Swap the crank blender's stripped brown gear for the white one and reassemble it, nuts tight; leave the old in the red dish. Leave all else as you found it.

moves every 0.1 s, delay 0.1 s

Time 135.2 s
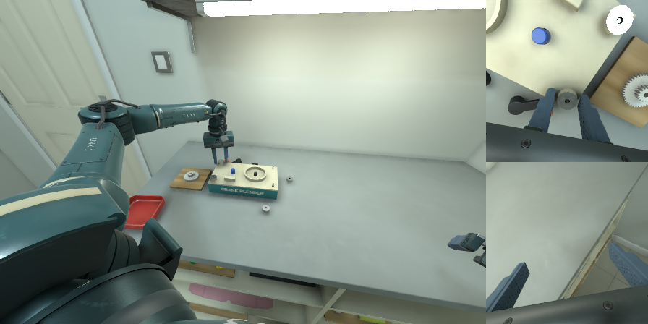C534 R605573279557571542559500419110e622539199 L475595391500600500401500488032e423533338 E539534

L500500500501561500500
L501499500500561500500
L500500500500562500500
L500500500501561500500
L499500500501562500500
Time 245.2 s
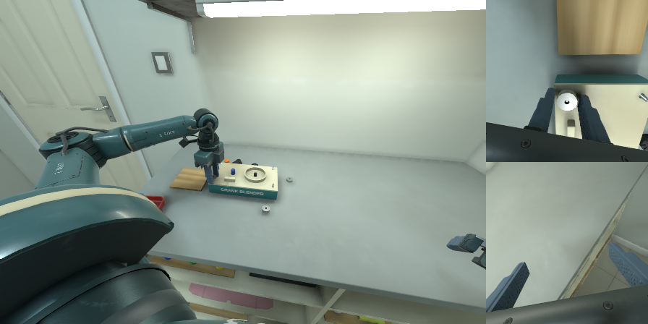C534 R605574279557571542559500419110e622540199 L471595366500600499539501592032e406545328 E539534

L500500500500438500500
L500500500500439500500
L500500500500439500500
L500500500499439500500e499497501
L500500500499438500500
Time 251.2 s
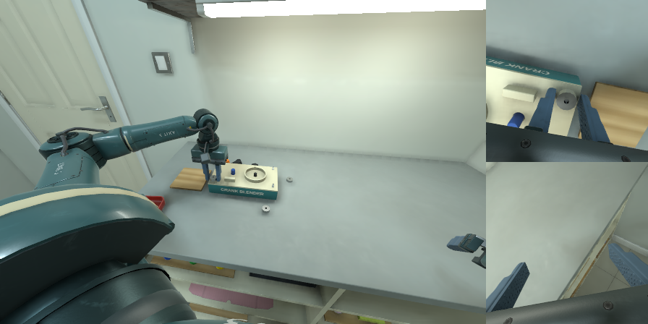C534 R605574279557571542559500419110e622540199 L471596366500600500400500506032e406545328 E539534

L500500500499439500500
L500500500499439500500e499497501
L500500500500438500500
L500500500500438500500
L500500500500442500500
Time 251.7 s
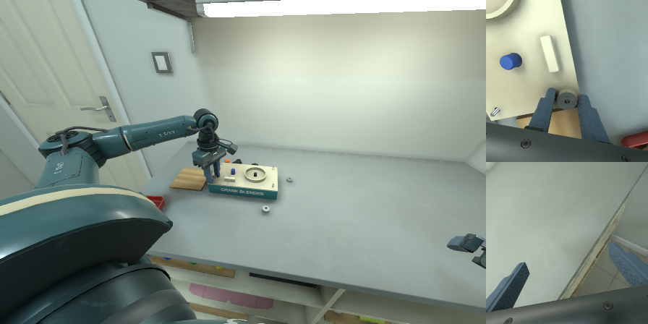C534 R605574279557571542559500419110e622540199 L471596366500600500451500413032e406545328 E539534

L500500500500463500500
hold
hold
hold
L500500500500500500468
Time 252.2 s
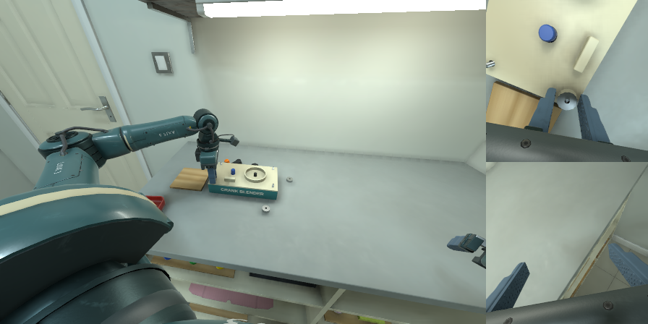C534 R605574279557571542559500419110e622540199 L471596366500600500504500400032e406545328 E539534

hold
hold
hold
L500500500500513500500
L500500500500535500500
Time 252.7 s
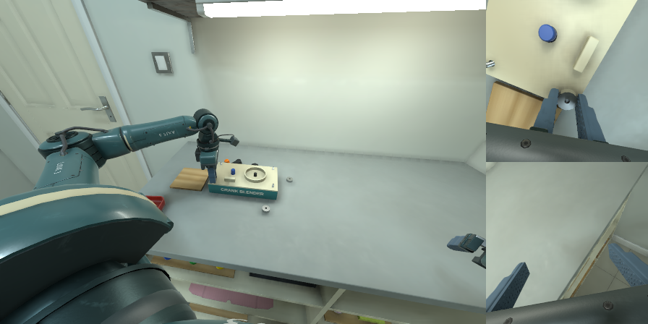C534 R605574279557571542559500419110e622540199 L471596366500600500504500400025e406545328 E539534

L500500500500551500500
L500500500500557500500
L500500500500558500500
L500500500500558500500
L500500500501558500500
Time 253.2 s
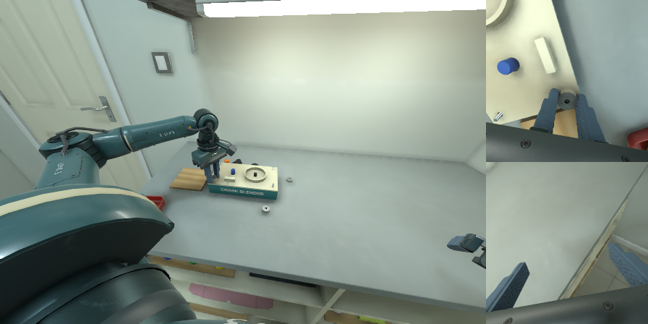C534 R605574279557571542559500419110e622540199 L471596366500600500427500431025e406545328 E539534

L500500500501558500500
L500500500500559500500
L500500500500558500500
L500500500500558499500e498497500
L500500500500558499500
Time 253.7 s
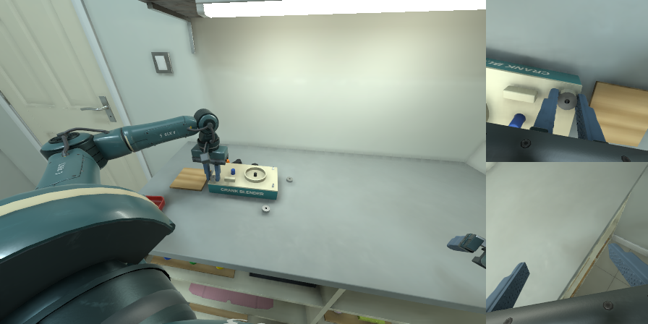C534 R605574279557571542559500419110e622540199 L471596366499600500405500530025e407546328 E539534

L499500500500559500500
L499500500501558500500
L499500500501558499500
L499500500500558500500
L499500500500558500500
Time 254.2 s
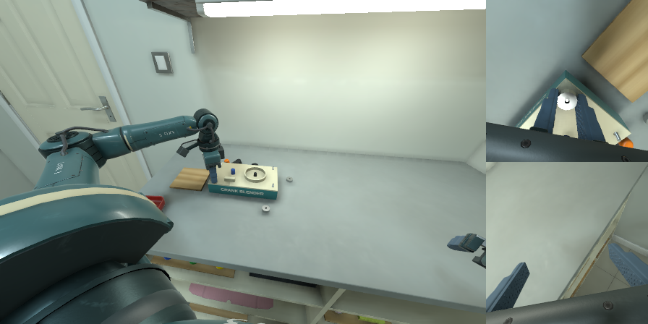C534 R605574279557571542559500419110e622540199 L471596366500600500479500598025e406545328 E539534

L499500500501558500500
L499500500501558500500
L499500500501558500500
L499500500501558500500
L499500501501559500500
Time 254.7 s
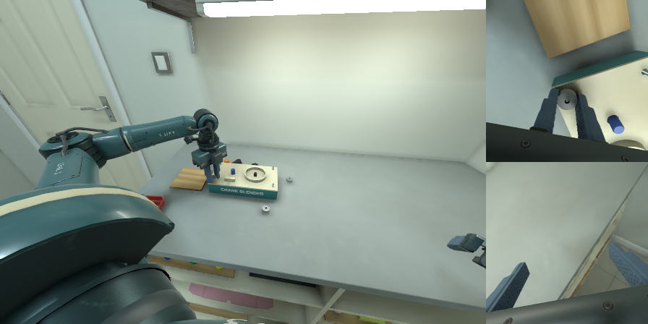C534 R605574279557571542559500419110e622540199 L471596365500600499575500567025e406545328 E539534

L500500501501554500500
Re499500500 L500500501501546500500e499496500
L500500501501536500500
L500500500500527500500
L500500500500518500500
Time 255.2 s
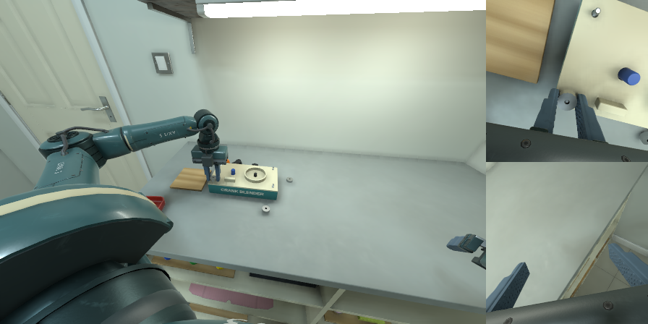C534 R605574279557571542559500419110e622540199 L471596366500600500599500484024e406545328 E539534

hold
hold
hold
L499500499500501500512
hold
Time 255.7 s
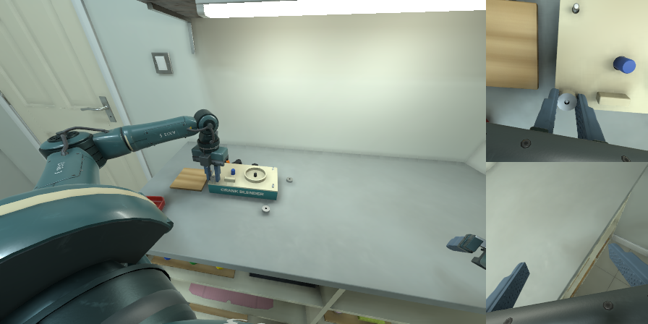C534 R605574279557571542559500419110e622540199 L471596366500600500595500469024e406545328 E539534

L500500500
hold
L500493501500491500500
L500479501500474500500
L499473510500458500500
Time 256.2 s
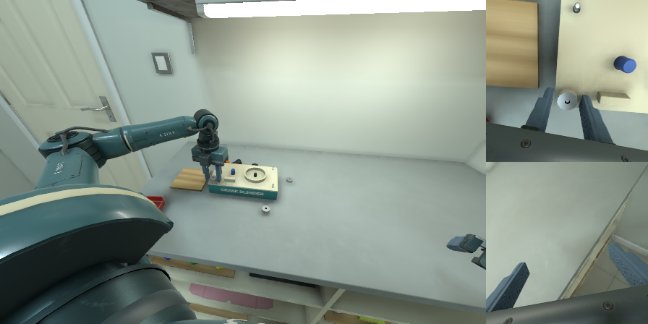C534 R605574279557571542559500419110e622540199 L471595366500600500596500473036e406545328 E539534

L497479524500449500503
L495488536499444499500
L494495544499442499500e517500513
L493499547500443500500e521499515
L493500549500443501500
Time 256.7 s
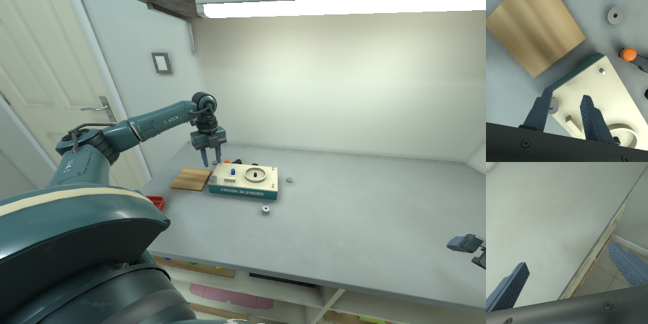C534 R605574279557571542559500419110e622540199 L469586377501600499586500551039e412545332 E539534

L493501548500444500500
L494502548500443500500
L494508542500443500500
L496517534500443501500
L497524523501447501500
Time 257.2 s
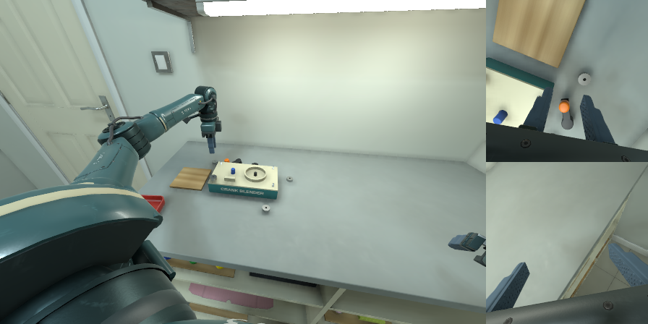C534 R605573279557571542559500419110e622540199 L466586404501600499489501599039e428544340 E539534

L498529512501453501500
L499525505501467500500
L499513502501485500500
L500503500
hold
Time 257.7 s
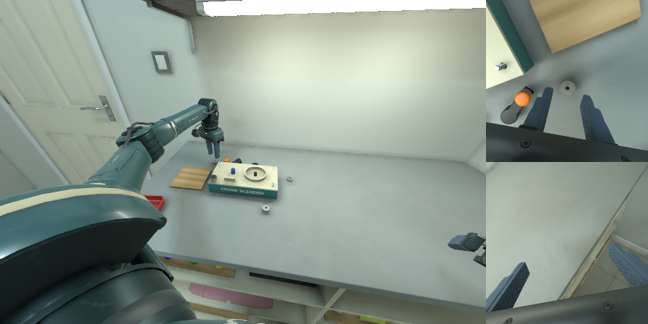C534 R605573279557571542559500419110e622540199 L465598410500600500428500569039e434548342 E539534

hold
L500512501
L500524501
L500526500
L500520500
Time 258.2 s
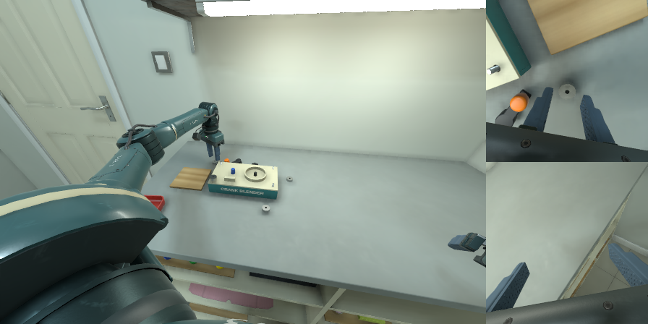C534 R605573279557571542559500419110e622540199 L465601410500600500428500569039e434550342 E539534

L500510500500500500500
hold
hold
L500500500500500500461
hold
hold
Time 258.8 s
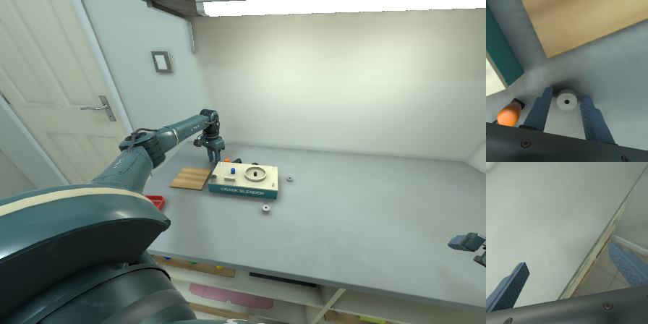C534 R605573279557571542559500419110e622540199 L465608410500600500428500569039e434552342 E539534

hold
hold
hold
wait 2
L500488500499480500500
L500476500499459500500
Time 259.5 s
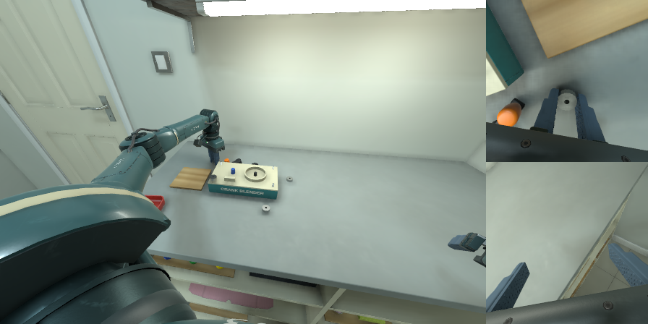C534 R605573279557571542559500419110e622540199 L465608410500600500426500567024e434552342 E539534

L501469500500449500500
L500469499500447500500
L501472497499445500500
L504475494499445500500
L507481491499446500500
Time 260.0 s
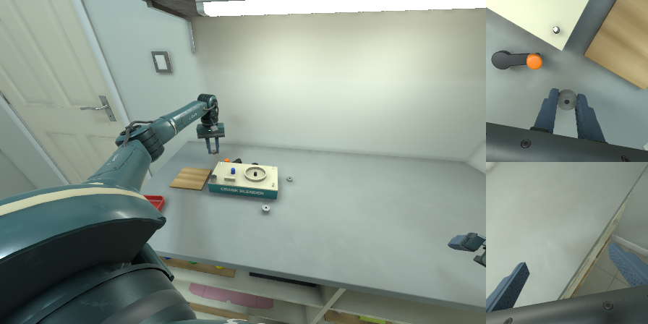C534 R605573279557571542559500419110e622540199 L466592410500600500402500479024e434547342 E539534

L509485487499446500500
L512491482499445500500
L515495479499446500500
L517498477499445500500e489502495
L517500476499446500500e490500496
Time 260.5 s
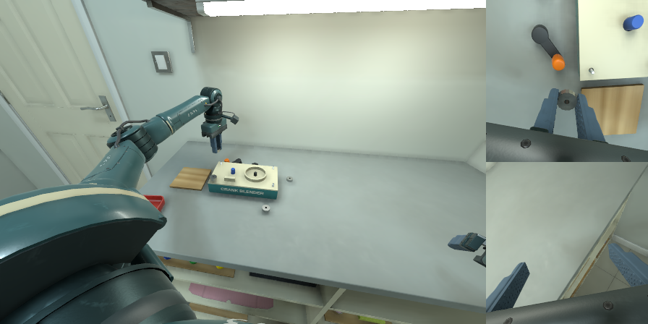C534 R605573279557571542559500419110e622540199 L472586401500600500464500407024e430547341 E539534

L515503478499448500500
L513503481499453500500
L507502489499471500500
hold
hold
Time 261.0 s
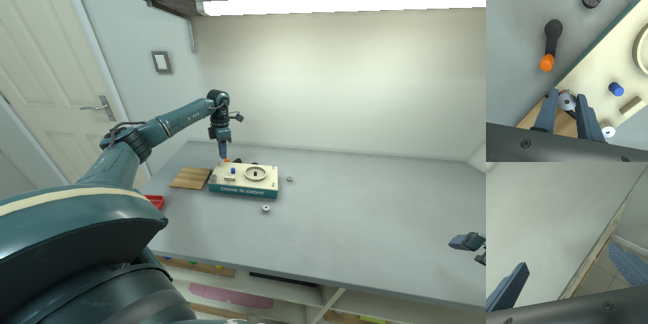C534 R605573279557571542559500419110e622539199 L478587392500600500536500407024e426547340 E539534

hold
L496505499500502500500
L492509498501504500500
L493511499
L497509500
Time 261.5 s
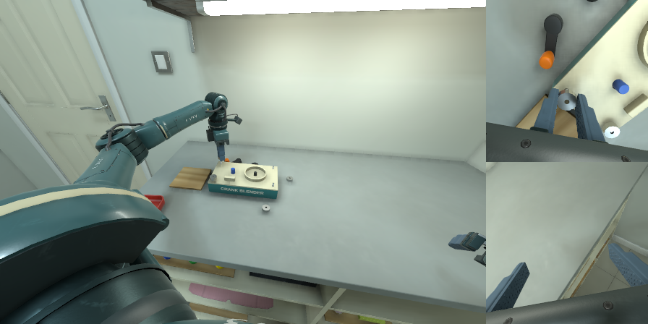C534 R605573279557571542559500419110e622539199 L476589391500600500533500406024e425548339 E539534

L500508500
L500507500
hold
hold
hold
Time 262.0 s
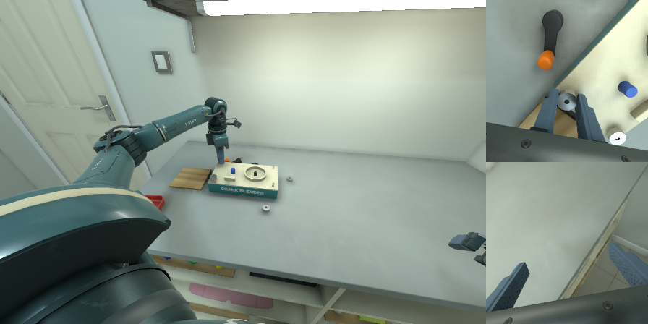C534 R605573279557571542559500419110e622539199 L475593391500600500533500405024e423549338 E539534

L500503500
L500506500500504500500
L500505500500525500500
L500502500500548500500
L500502500500559500500
L500502500500561500500
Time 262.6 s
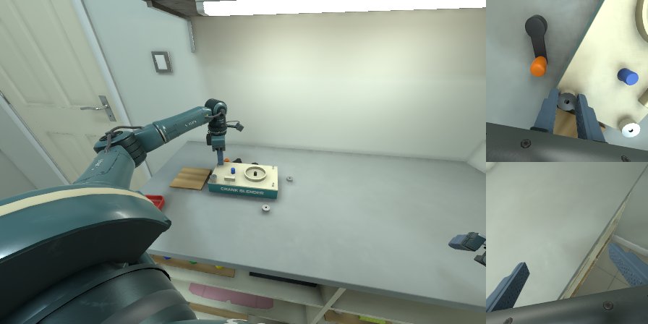C534 R605573279557571542559500419110e622539199 L475594391500600500498500400024e423549338 E539534

L500502500501561500500
L500502500501562500500
L500502500501563500500
L500502500501562500500
L500502501501562500500
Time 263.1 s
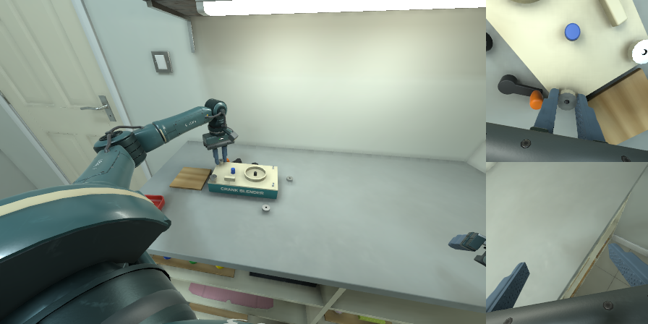C534 R605573279557571542559500419110e622539199 L475594391500600500415500448024e423549338 E539534

L500502501501562500500
L500502501501562500500
L500502501501562500500e498497499
L500502501501562500500
L500502501501562500500
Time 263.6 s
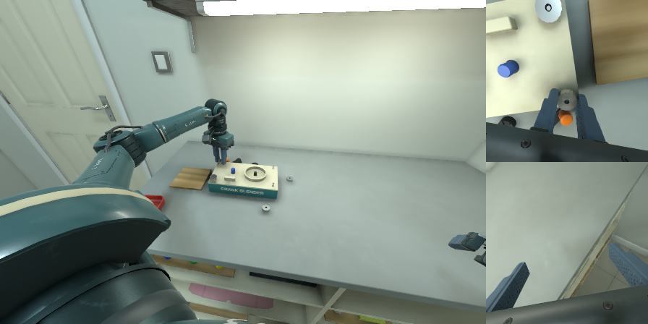C534 R605573279557571542559500419110e622539199 L475594391500600500416500554024e423549338 E539534

L500502501500562500500
L500502501501562500500
L500502501501563500500
L500502501501563500500
L500502501501562500500
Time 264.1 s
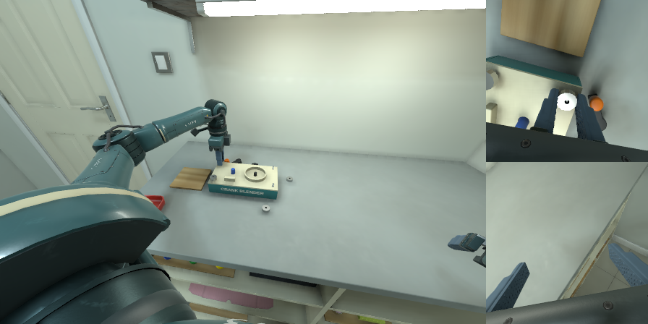C534 R605573279557571542559500419110e622540199 L475595391500600500524500597024e423548338 E539534

L500502501501562500500
L501502501501562500500
L501503501501558500510e498496499
L500503501501537500508
L500502501500514500500
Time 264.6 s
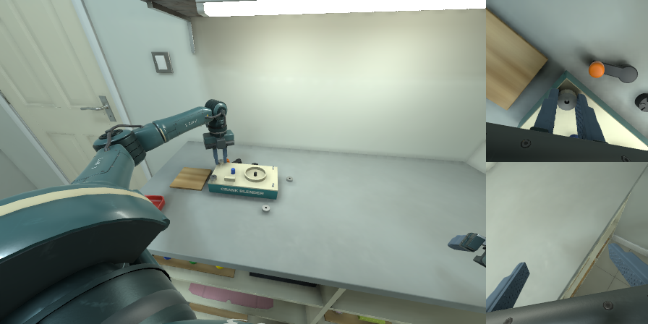C534 R605573279557571542559500419110e622540199 L475595392500600500597500522027e423548338 E539534

hold
L500499500500496500500
L500499500500475500500
L500500500500452500500
L500500500500441500500
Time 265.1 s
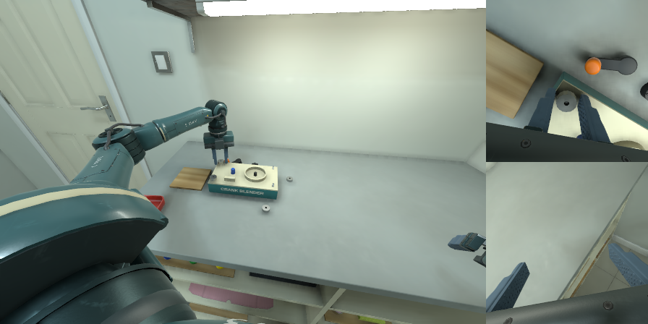C534 R605573279557571542559500419110e622540199 L475595392500600500597500524032e423547338 E539534

L500500500500438500500
L500500500500439500500
L501500500500439499500
L501500499500439499500
L500500499499439500500
